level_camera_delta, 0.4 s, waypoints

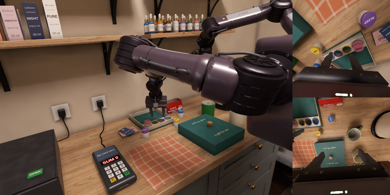R 304 222 883, 0 100 0, 87 0 50, 110. L 36 390 847, 5 94 34, -99 0 16, 55. Base. Camera 478, -2 32 95, 100 8 0

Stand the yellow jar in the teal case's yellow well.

R501501501500500500500 L608508506500500500500 B500500500
